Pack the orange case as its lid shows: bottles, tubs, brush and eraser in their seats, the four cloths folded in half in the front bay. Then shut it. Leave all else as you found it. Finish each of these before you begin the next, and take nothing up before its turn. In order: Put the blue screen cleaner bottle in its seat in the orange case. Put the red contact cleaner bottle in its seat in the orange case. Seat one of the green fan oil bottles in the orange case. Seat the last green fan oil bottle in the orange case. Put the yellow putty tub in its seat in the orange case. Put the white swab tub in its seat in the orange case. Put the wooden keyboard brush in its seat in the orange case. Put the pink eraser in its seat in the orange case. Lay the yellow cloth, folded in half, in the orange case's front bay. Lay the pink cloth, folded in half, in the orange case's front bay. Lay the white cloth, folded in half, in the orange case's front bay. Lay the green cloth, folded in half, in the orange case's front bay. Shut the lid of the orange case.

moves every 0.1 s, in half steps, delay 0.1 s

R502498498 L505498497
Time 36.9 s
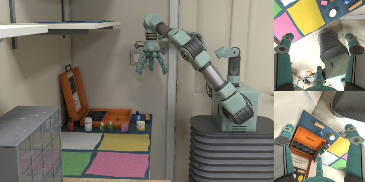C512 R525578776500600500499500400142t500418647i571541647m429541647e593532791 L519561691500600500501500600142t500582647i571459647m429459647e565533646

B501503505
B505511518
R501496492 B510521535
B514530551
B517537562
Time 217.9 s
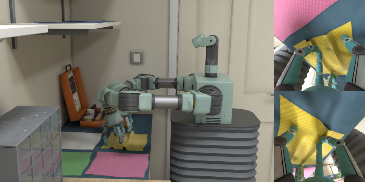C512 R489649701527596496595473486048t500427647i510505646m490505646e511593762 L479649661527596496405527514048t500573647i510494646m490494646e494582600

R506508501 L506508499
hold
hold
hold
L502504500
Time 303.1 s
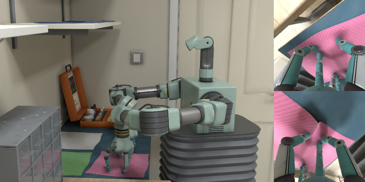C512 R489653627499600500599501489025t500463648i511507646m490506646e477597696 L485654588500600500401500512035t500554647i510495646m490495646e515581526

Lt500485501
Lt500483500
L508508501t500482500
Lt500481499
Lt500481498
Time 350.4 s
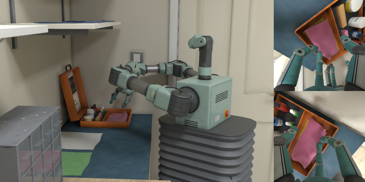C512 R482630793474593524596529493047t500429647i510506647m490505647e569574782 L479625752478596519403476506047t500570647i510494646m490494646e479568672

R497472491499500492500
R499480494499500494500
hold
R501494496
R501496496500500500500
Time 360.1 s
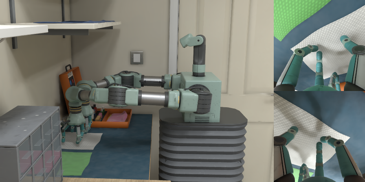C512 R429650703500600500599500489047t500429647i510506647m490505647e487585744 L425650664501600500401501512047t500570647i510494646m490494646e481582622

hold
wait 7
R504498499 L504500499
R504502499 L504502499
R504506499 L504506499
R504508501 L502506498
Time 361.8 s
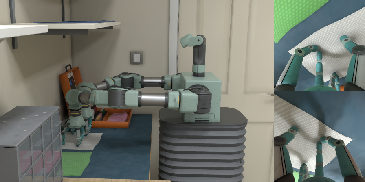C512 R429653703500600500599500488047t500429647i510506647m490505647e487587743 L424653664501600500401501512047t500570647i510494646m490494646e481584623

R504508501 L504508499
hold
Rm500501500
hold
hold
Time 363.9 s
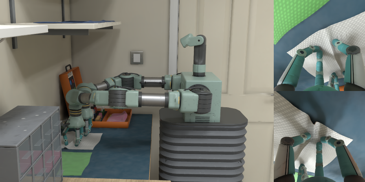C512 R429654703499600500599501488023t500464647i510506646m490505646e487588743 L423653664498600500401498512026t500548650i507496647m493497646e481584622

Lt500480498
Lt500480498
Lt500480497
Lt500481497
Lt500481497
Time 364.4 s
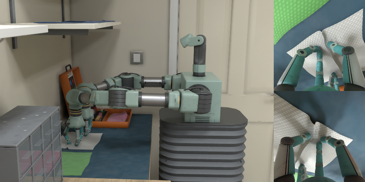C512 R429654703499600500599501488023t500464647i510506646m490505646e487588743 L423653664498600501401498512016t500533649i507496646m493497646e481584622

Lt500482496
Lt500482496
Lt500482495
Rt500513500i496497499m505498499 Lt500483494
Rt500510502 Lt500482493
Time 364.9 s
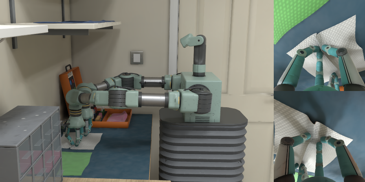C512 R429653703499600500599501488022t500465647i509506646m490505646e487588743 L424654664499600501401499512004t500514647i507496646m493496646e481584622

Rt500513501 Lt500483493
Rt500515499
Rt500518497
Rt500519496
Rt500519495
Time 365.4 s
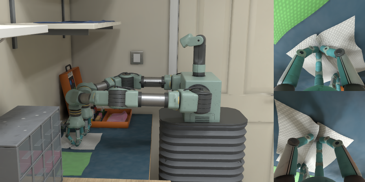C512 R428653703498600500599502488011t500475649i507504646m493503646e487587744 L423654664499600500401499512003t500511647i506494646m493494647e481584623

Rt500519494
Rt500518494
Rt500517494
Rt500515494
hold
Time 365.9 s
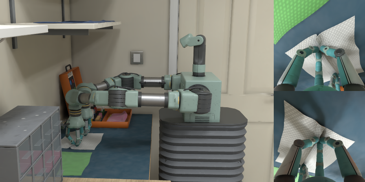C512 R428653703498600500599502488003t500489647i507506646m494506646e487587744 L424654664499600500401499512003t500511647i506494646m493494647e481584623

hold
R511504498 L510506500
R511502498 L510502500
R511496498 L512498500
R508490499 L510492500
R508484499 L510484500
R506480499 L508480499
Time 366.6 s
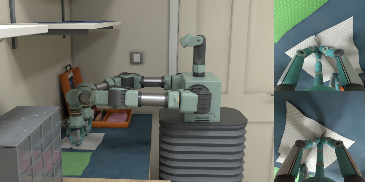C512 R429653703500600500599500488002t500493646i507507647m494507646e487587744 L424653664500600500401500512002t500508646i506493647m493493647e481584622

R506478501500500498500 L506476499
R506476501 L506476499
R506478501 L504476499500502500500
R504476499 L504476499
R504478499 L506476499
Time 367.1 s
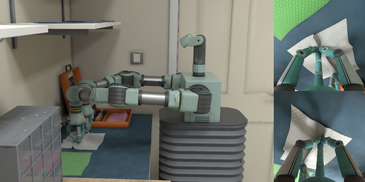C512 R430649703501600500599499488002t500493646i507507647m494507646e487585744 L425649664501600500401500512002t500507646i506493647m493493647e482581622

R504478501 L506478501
R504482501 L506482501
R504486501 L504486501
hold
hold
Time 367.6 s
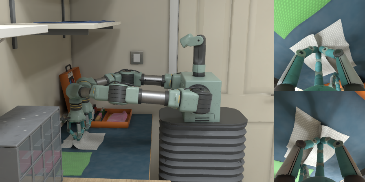C512 R430646703501600500599499488002t500493646i507507647m494507646e487582744 L425646664501600500401501512002t500507646i506493647m493493647e482579622

hold
R504492499 L504492499
R506486499 L504486499
R506476501 L506476499
R506468501 L506468499
R504460501 L506460499
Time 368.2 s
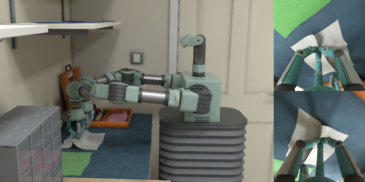C512 R430643703501600500599499488002t500493646i507507647m494507646e487581744 L425643664501600500401501513002t500507646i506493647m493493647e482578622

R506454501 L506456499
R506452501 L504452499
R506452501 L506452499
R506452501 L506452499
R506452501 L506452499
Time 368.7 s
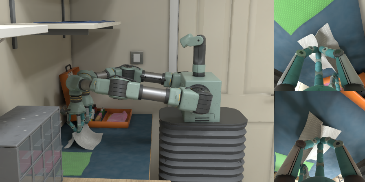C512 R430635703501600500599499488002t500493646i507507647m494507646e488576744 L425635664501600500401500512002t500507646i506493647m493493647e483573622

R508452499 L508454499
R511454498 L513454498
R514456499 L517456497500498500500
R519458497500498500500 L521456496
R523458498 L525458496500498500500
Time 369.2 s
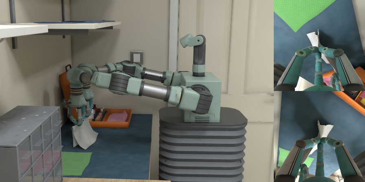C512 R431626703501600500599499488002t500493646i507507647m494507646e489570744 L427626664500600500401500512002t500507645i506493647m493493647e484567621

R525460496 L527460497
R527462497500498500500 L529462495500498500500
R527462497 L529464495500496500500
R529466497500498500500 L533466496
R531470497500498500500 L535470496
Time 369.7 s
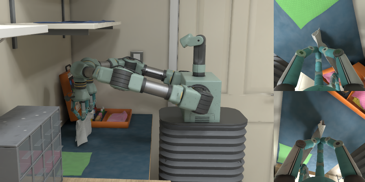C512 R436618702501600500599499490002t500493646i507507647m494507646e491565746 L432618663500600500401500510002t500507645i506493647m493493647e486561617

R537476496 L540476495500498500500
R539482497498496500500 L543480496500496500500
R541484497 L545484496
R541486497500496500500 L545486496
R541486499 L543486496500498498500
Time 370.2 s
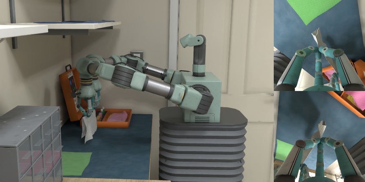C512 R443614701500600499600500492002t500493645i507507647m494507646e492561751 L440614662500600500400500508002t500507645i506493647m493493647e488557611

R537488498500498500500 L541488497500496498500
R531490499500498500500 L535490496
R523492498 L527492499
R514494499 L516494499
hold
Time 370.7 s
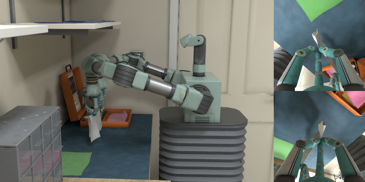C512 R449612701500600500600500493002t500493645i507507647m494507646e494560755 L446612662501600500400501506002t500507645i506493647m493493647e489555606

hold
hold
hold
hold
hold
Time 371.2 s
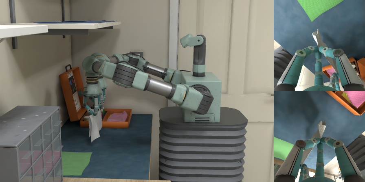C512 R449612701500600500600500493002t500493645i507507647m494507646e494560755 L447612661501600500400501506002t500507645i506493647m493493647e489555605

hold
hold
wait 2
L502498500500500502500
hold
hold
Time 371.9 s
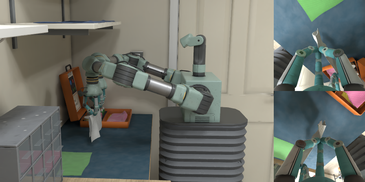C512 R449612701500600500600500493002t500493645i507507647m494507646e494560755 L447612662500600500400500506002t500507645i506493647m493493647e489555605

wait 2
B500500499
B499502492
B497506480
B496511465
L507496497 B495515452
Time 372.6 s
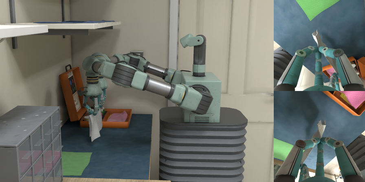C512 R450612703500600500600500490002t500493645i507507647m494507646e496560756 L446612664500600500400500509002t500507645i506493647m493493647e488555606

L505496497 B494519441
B493521433
B492523427
B492523424
B492523424
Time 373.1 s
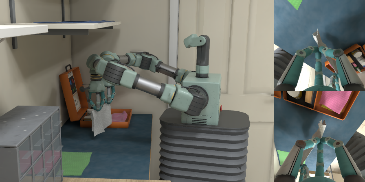C512 R463612724500600500594500466002t500493645i507507647m494507646e524560765 L450612687500600500406500533002t500507645i506493647m493493647e475555623

B492523427
B493521433
B494518441
B495515451
B496512463
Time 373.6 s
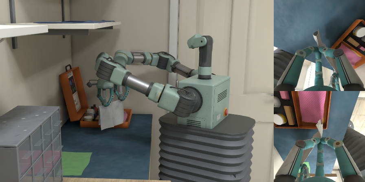C512 R479612740500600500584500446002t500493645i507507647m494507646e545560766 L458612707500600500416500554002t500507645i506493647m493493647e468555637

B497507477
hold
hold
hold
hold
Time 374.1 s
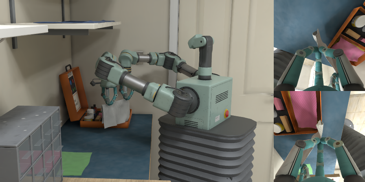C512 R485612745500600500580500440002t500493645i507507647m494507646e553560766 L462612713500600500420500560002t500507645i506493647m493493647e467555643

hold
hold
hold
R499496506502498500500 L501496504502498500500
R493496515504494503500 L500496510504494503500
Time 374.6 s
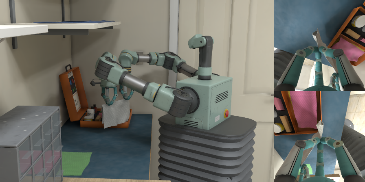C512 R485612745500600500580500440002t500493645i507507647m494507646e553560766 L462612713500600500420500560002t500507645i506493647m493493647e467555643

R485494528508488503500 L498496520505488505500
R479494539509484506500 L495494528507484505500
R473492550511480506500 L496492536509482508500
R470492556513478508500 L495492540511480508500
R467492559513478508500 L495492542512478510500
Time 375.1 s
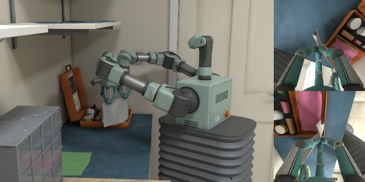C512 R482611751498600504584504446002t500493645i507507647m494507646e552559765 L461612718497600504416496553002t500507645i506493647m493493647e467555645

R467492559513478508500 L492492543512476510500
R465492559512478510500 L494492544512476510500
R465492557512478510500 L494490546510478510500
R465492557512478510500 L496490546510478510500
R465490557512478510500 L496490546510478510500
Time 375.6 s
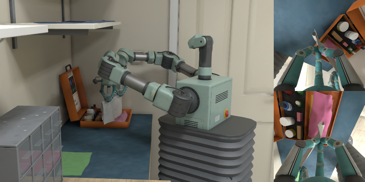C512 R474610763490599512591513461002t500493645i507507647m494507646e550558763 L459610727490599511409486538002t500507645i506493647m493493647e470556650

R465490557512478512500 L496492546510478512500
R465492557512478512500 L496492548510478512500
R466492555512478512500 L494492548510478514500
R466492555510478512500 L496492548510478514500
R464492553510480514500 L494492548508478514500
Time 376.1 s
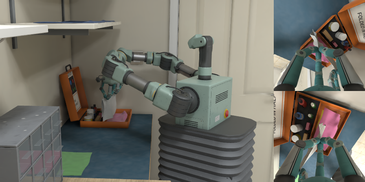C512 R466609776481597517595523477002t500493645i507507647m494507646e548560762 L457609737480597515405477523002t500507645i506493647m493493647e474556658

R464496553510480514500 L494494548508480514500
R467502551510484514500 L490500547508484514500
R467508547510488514500 L486508544508488514500
R470516541508492514500 L480516541508492514500
R473522536508496512500 L480522535508496512500
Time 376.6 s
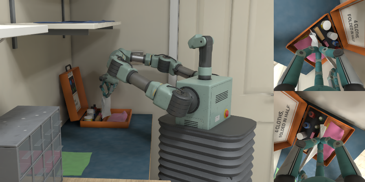C512 R458609787470593520594532491002t500493645i507507647m494507646e545564760 L455609748469594517406467509002t500507645i506493647m493493647e480558667

R479520529506498511500 L481520527506498509500
R485516518 L487516518505500507500
R492508509503500505500 L492508509
L498502502
R504498499502502502500 L500498498502500502500
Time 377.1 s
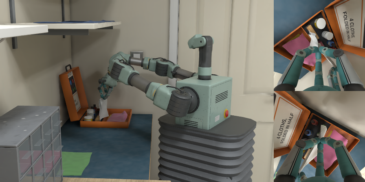C512 R453613793464590522592538494002t500494645i507507647m494507646e542569758 L451613754463591519408462506002t500507645i506493647m493493647e482562672

hold
hold
R505498495
R505498495
hold
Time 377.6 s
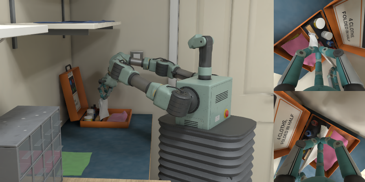C512 R453613794463590523592539494002t500494645i507507647m494507646e542569759 L451613754462590520408461505002t500507645i506493647m493493647e482562672

hold
hold
hold
R507498493
hold
hold
